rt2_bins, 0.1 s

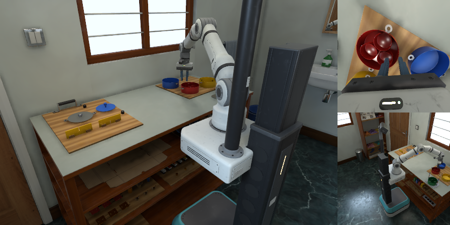R 677 -271 91, 0 0 -100, 81 59 0, 26. Base. Camera -453 713 541, 72 -54 -43, -60 -80 -1

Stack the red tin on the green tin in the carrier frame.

0 130 131 127 128 128 118 223 128 128 128
